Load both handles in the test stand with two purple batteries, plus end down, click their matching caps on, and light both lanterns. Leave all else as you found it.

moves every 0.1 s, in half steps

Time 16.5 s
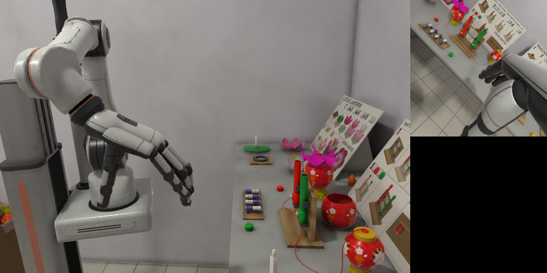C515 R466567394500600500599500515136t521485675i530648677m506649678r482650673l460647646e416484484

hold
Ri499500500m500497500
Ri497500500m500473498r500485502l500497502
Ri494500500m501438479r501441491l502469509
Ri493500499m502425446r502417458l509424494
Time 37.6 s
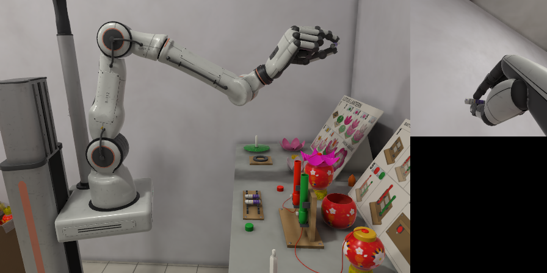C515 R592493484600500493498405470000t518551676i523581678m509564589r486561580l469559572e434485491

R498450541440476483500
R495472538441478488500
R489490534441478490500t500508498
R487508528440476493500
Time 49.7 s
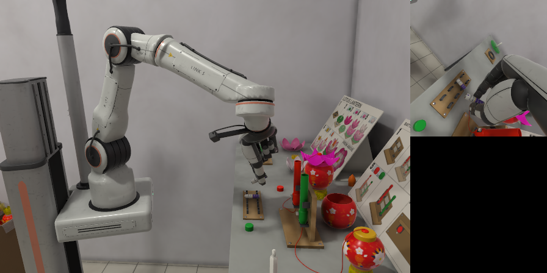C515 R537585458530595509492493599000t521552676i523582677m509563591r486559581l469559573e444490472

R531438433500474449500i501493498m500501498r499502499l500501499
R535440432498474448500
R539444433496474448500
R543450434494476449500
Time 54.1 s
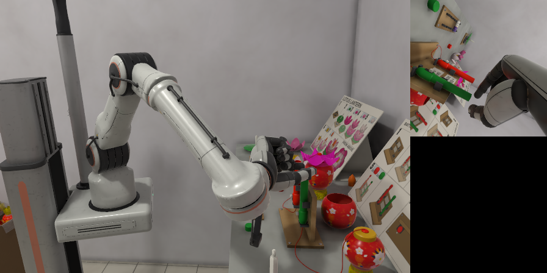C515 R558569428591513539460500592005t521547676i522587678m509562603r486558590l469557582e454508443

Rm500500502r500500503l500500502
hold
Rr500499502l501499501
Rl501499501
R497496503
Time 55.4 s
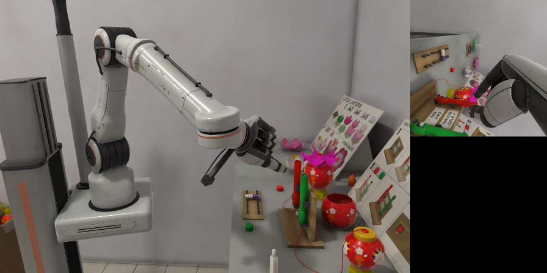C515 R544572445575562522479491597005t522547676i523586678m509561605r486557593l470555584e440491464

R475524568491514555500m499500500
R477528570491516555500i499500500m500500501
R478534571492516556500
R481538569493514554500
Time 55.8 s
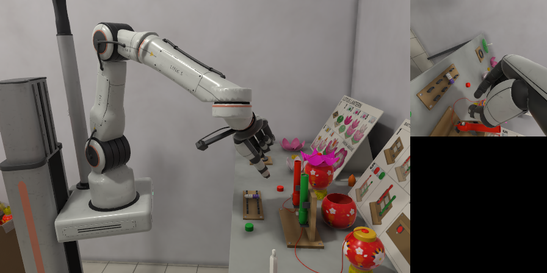C515 R537581460544589509495492600005t522547676i522587678m509561606r486557593l470555584e436487475

R483544568493514554500
R483550568491516551500
R485558562493514546500
R488558551495512538500
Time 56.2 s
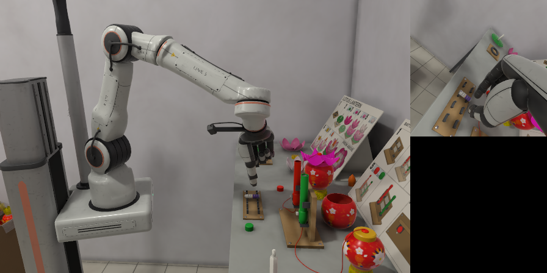C515 R533592472512599501507498600005t522547676i522586678m509561606r486557593l470555584e442488478

R492550531498508524500
R494538515500504510500
R497520505501500502500
hold
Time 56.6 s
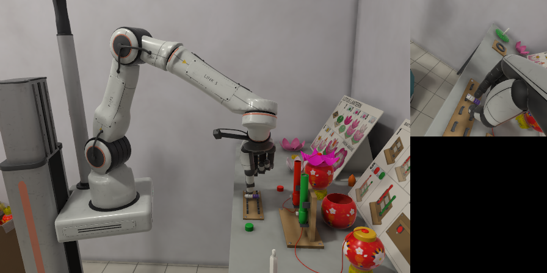C515 R531601476499600500511500599005t522547676i522586678m509561606r486557593l470555584e448491477

hold
hold
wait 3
R499498498
hold
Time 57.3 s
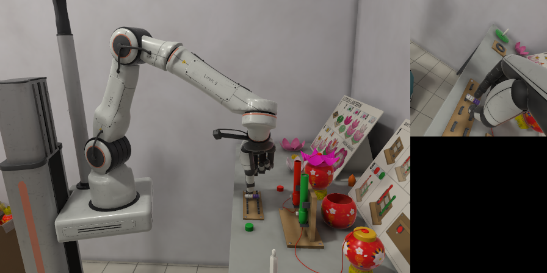C515 R531601476500600500511500599005t522547676i522586678m509561606r486557593l470555584e448491477

hold
hold
R505508512
R511518523500502500500
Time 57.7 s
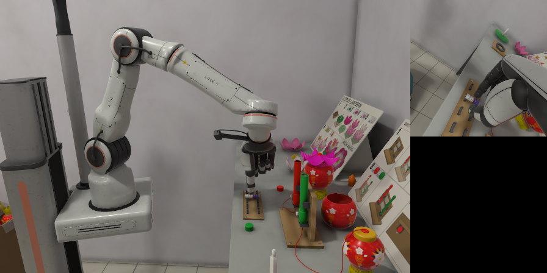C515 R532603478500600500511500599005t522547676i522586678m509561606r486557593l470555584e448491477

R513526524
R510526519
R507526514
R503526511
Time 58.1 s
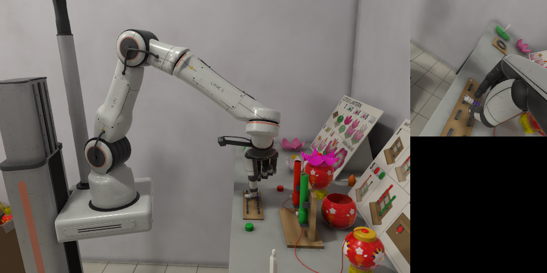C515 R534609482499600500512500599005t522547676i522586678m509561606r486557593l470555584e452492477

R501524504
R498520501
R498512501
hold
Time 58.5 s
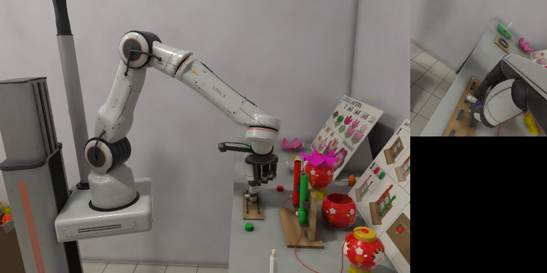C515 R535613482500600500511500599005t522547676i522586678m509561606r486557593l470555584e454493477

hold
Rt500501501i500499501
Rt500503501i500497501
Rt500504500i501496500
Rt500506500i501493500
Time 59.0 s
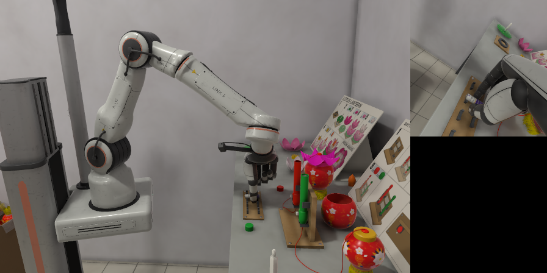C515 R535612482500600500512500599001t522549677i523583679m509561606r486557593l470555584e454493477

Rt500501500i501493500
Rt500502499i500497499m500500499
Rt500507498i500495497m500500497r500500499l501500499
Rt501511496i501492496m500499495r500500496l501501496
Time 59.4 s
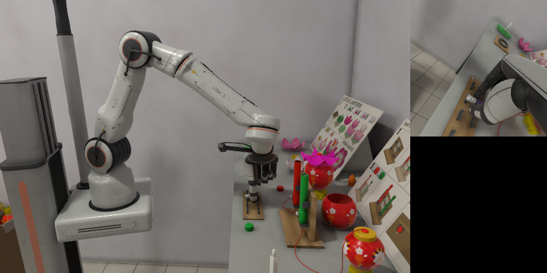C515 R535612482500600500512500599000t521550677i523581678m509562604r486557593l470556584e454493477

R499498498t501511497i502491497m500500495
R498490500499500498500i502490497m500500495r500500496l501501496
R500476500498500493500m500500495r500500496l501501497
R502458499497498487500m500500496r500501496l501501497
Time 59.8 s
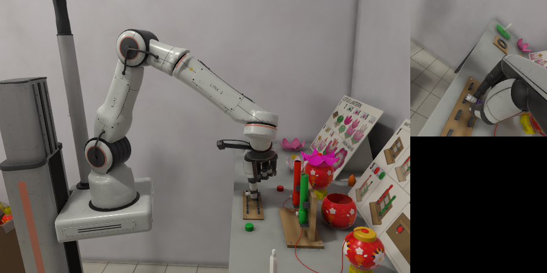C515 R535610482502600499512500599000t522551677i523581678m509562598r486557588l470557579e452492477

R509442496498498481500t501510497m500500496r500501496l500501497
R518428492499494469500m500500496r500501496l500501497
R530420487501492455500m500500496r500501496l500501497
R538418478499490444500m500501496r500501496l500501497
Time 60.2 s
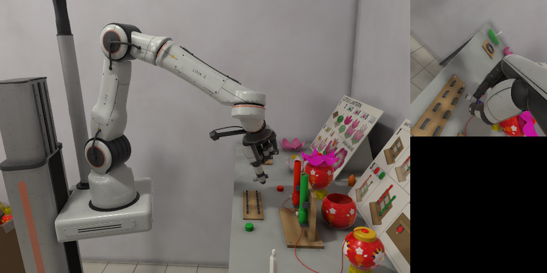C515 R542593480531595499507499600000t522551676i523581678m509562592r486558582l470559574e440487481

R541424469496490441500
R543426461492490440500m500501498r499502498l500501498
R540428456490492442500
R535428449484496440500
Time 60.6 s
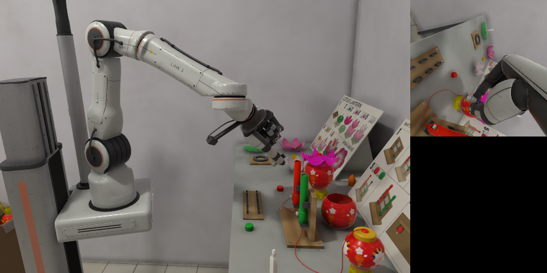C515 R553575471570572497500504600000t522551676i523581678m509563590r486560580l469560572e429485483

R532432444479498443500
R526444443479500452500
R524460446479504460500
R523484458484504471500
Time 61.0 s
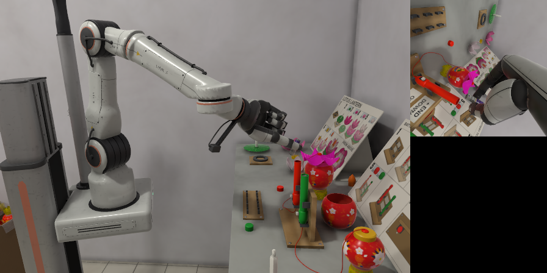C515 R560563458590542487505519598000t522551676i523581678m509563590r485560579l469560572e424484485

R519502472491502485500
R512508486
hold
hold
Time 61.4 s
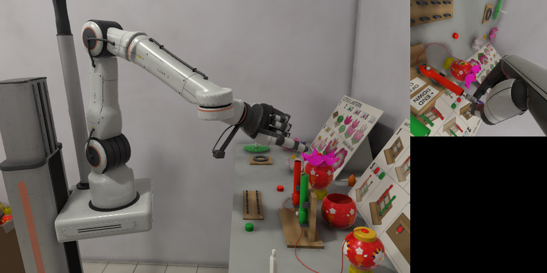C515 R563564455591539486506521598000t522551676i523581678m509563590r485560579l469560572e426484483

hold
R496508499500502498500
R497514497503502497500
R496514499
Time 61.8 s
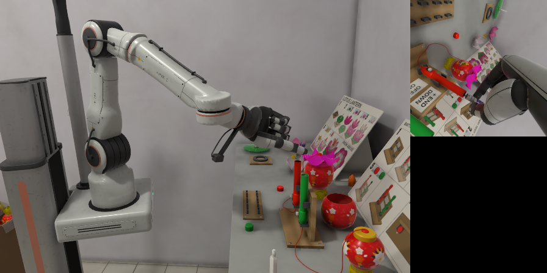C515 R562566455591538486507520598000t522551676i523581678m509563590r485560579l469560572e426484483

R498510500
R500506500503500497500
R500506500504500493500
R496508501509500482500
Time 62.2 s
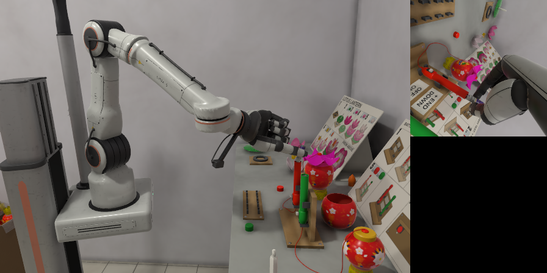C515 R562567455592536486508518598000t522551676i523581678m509563590r485560579l469560572e427485482

R492510500513500470500
R488512497515500465500
R489514495513500462500
R491516496513500464500
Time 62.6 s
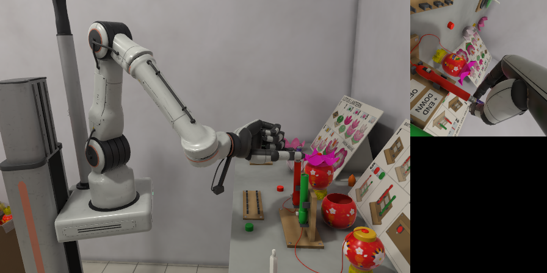C515 R561568455598514489511505599000t521551676i523581678m509563590r485560579l469560572e432486477

R493516496512500468500
R496510499507500481500
R498504500502500492500
hold
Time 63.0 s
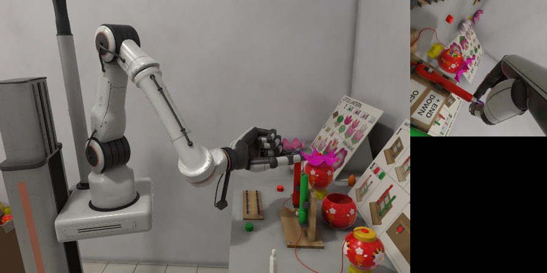C515 R560570454599500489511498599000t521551676i523581678m509563590r485560579l469560572e439489471

hold
Rt502507498i501493498m500501499r500501500
Rt500503499i500498499m500500499
Rt500499500i500501500m500499500r500499500
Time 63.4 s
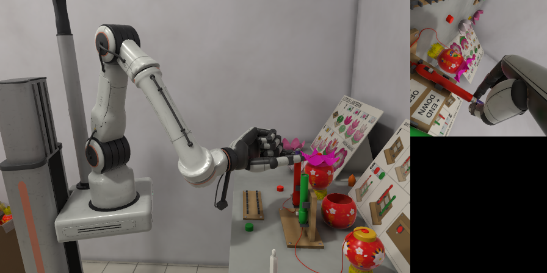C515 R560570454599500489511498599001t522550676i523582678m509564589r486561580l469560572e439489471

Rt500499500i500501500m500499501r500499500
Rt500498500i500501500
Rt500498500i500502500
Rt500497500i500503500
Rt500498500i499503500m500500503r500499502l500499502
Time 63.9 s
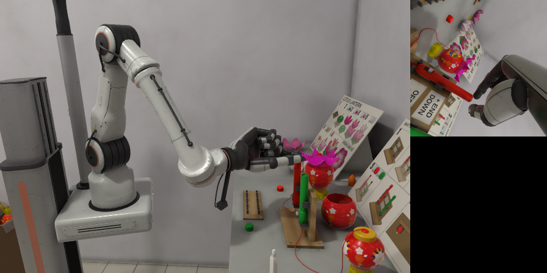C515 R560570454599500489511498599004t521548677i523584678m509563590r486560580l469560572e439489471

Rm500501505
Ri499501500m500499505r500498508l501497507
Rm500496507l501498504
Rm500497507l501498507
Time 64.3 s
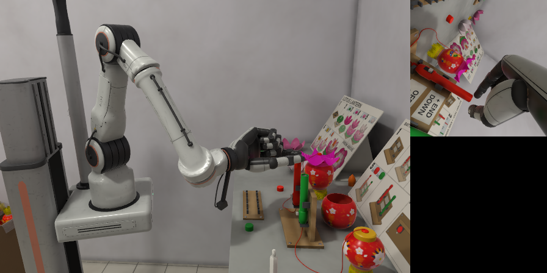C515 R560570454599500489511498599006t521546677i522587678m510561597r486557587l469557578e439489471

Rr500500503l501499506
Rm499500503r500500503
Rm499501503r500500503
R496496501r500500503l500500501
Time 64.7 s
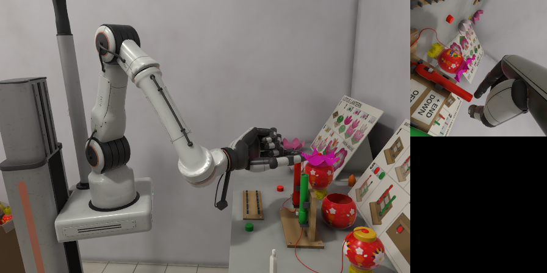C515 R560570454599500489511498599005t521546677i522587678m509560603r486557591l470556584e439489471

R482486500501500506500r500500503
R466478498501500515500m500501502
R457476491503498530500m500501502
R456484487506498545500
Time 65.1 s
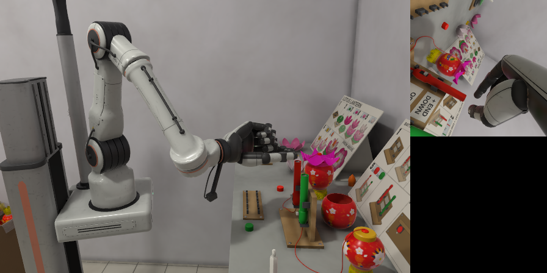C515 R554567453599511490511498599006t521546677i522587678m509561605r486557594l469556584e430486477

R457492481505500555500
R464498479503502554500
R479500485502502535500
hold
